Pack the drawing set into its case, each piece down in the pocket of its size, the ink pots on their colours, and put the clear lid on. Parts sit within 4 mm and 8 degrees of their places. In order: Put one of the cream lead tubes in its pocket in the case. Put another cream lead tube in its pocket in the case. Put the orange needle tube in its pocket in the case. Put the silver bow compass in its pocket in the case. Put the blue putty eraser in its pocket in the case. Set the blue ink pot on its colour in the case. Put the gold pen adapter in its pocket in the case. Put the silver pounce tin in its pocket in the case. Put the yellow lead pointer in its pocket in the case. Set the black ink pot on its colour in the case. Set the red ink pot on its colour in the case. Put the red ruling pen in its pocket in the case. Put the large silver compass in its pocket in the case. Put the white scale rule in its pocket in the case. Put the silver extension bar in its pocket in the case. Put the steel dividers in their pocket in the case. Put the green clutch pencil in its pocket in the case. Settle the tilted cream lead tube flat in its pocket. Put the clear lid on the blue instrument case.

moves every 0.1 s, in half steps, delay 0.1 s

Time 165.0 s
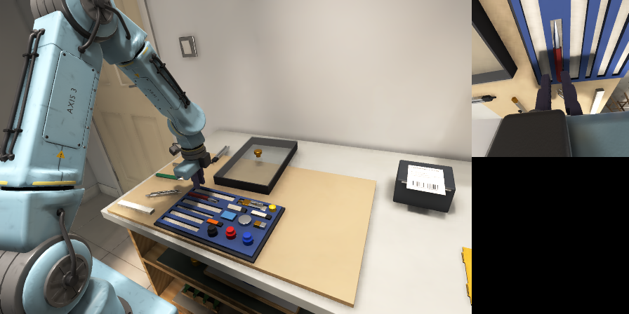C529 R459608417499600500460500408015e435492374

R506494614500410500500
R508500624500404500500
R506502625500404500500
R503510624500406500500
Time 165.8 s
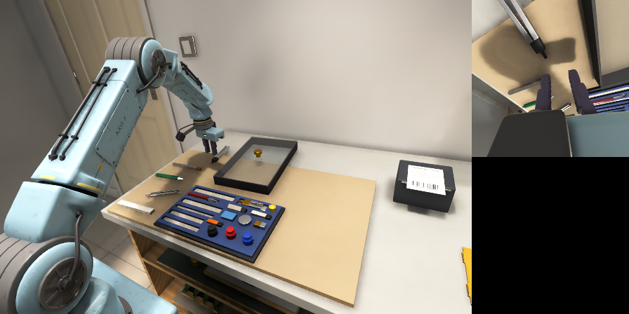C529 R461609466499600500578501438026e447519395

R499526529500476500500
R500512511
hold
hold
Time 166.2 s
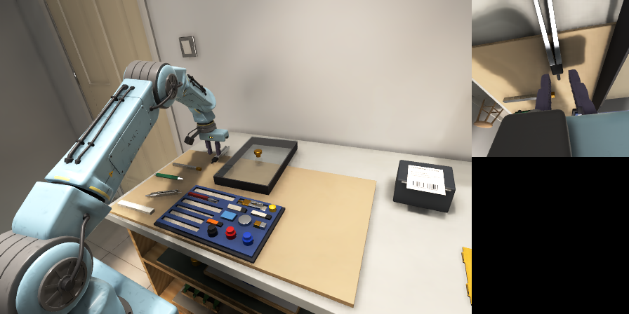C529 R461614473499600499590501456026e448529401

hold
hold
R503506507
R506510515500498500500
R506516515
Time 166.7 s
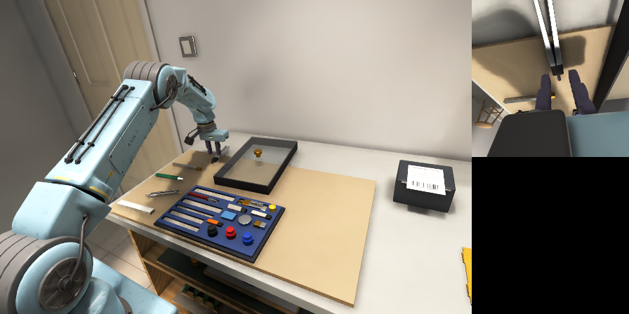C529 R461615474499600500590501456026e448530401

R505518513
R504520509
R502516506
R499510503
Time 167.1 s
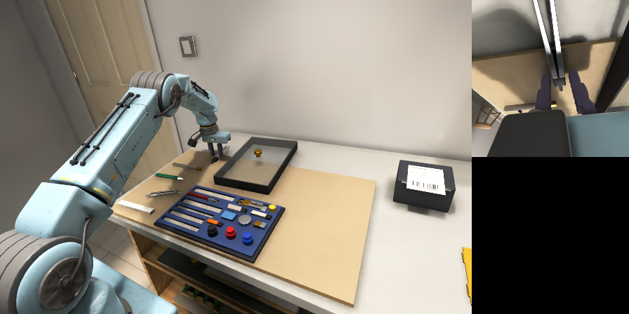C529 R463619477499600500590501457026e449536403

R499506503
R500502500
hold
hold
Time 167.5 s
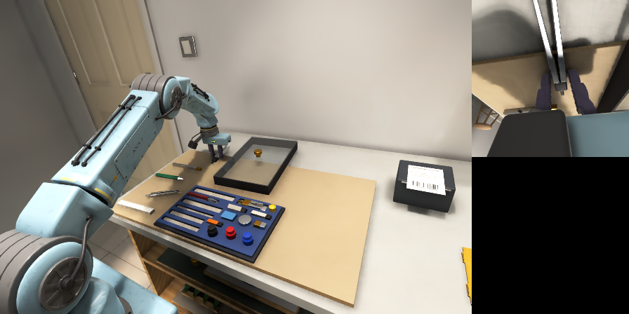C529 R463620477499600500590501457026e449537404

R500500500500500500474
hold
hold
hold
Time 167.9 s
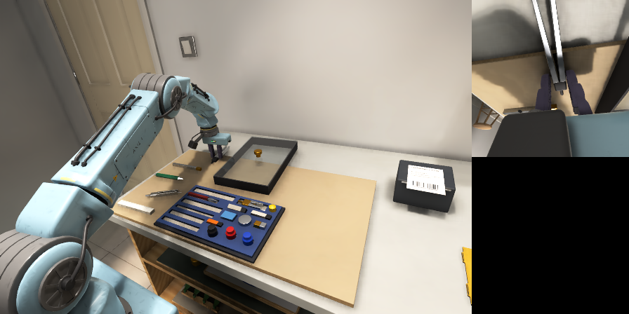C529 R463620477499600500590501457019e449537404

hold
hold
hold
hold
R500494500
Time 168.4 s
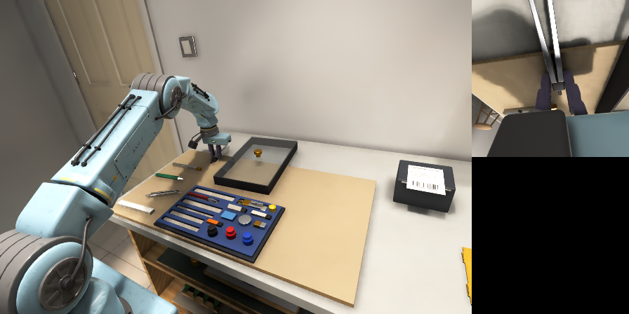C529 R463620477499600500590501457019e449537404

R499484498500502500500
R501462487500512500500
R501446470500524500500
R501442444502544499500
